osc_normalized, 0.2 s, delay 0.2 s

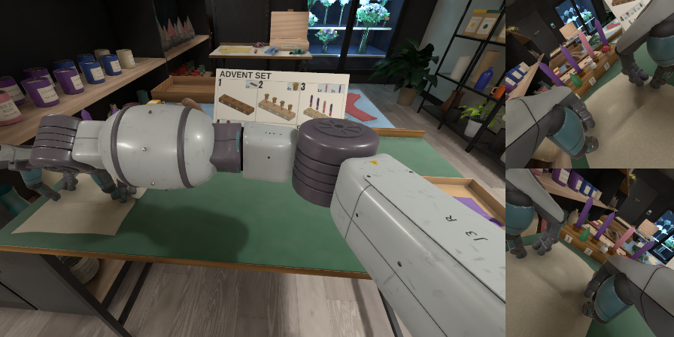R 683 386 27, 2 0 -100, 99 16 2, 10, tips 21 43 153, 30 73 155, 6 74 154. L 686 567 26, 0 0 -100, -98 19 0, 20, tips 21 -37 154, 30 -77 155, 6 -77 155. Base. Head 4 37. Camera 264 6 445, 80 6 -60, 7 -100 0

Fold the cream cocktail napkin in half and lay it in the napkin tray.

[0.000, 0.000, 0.000, 0.000, 0.000, 0.000, 0.67, -0.002, -0.006, 0.000, 0.000, 0.006, 0.000, 0.000, 0.000, 0.000, -0.002, 0.005, 0.002, 0.000, 0.000, 0.000, 0.71, 0.000, 0.000, 0.001, 0.000, 0.000, 0.000, 0.000, 0.000, 0.000, 0.000, 0.000, 0.000, 0.000, 0.000]
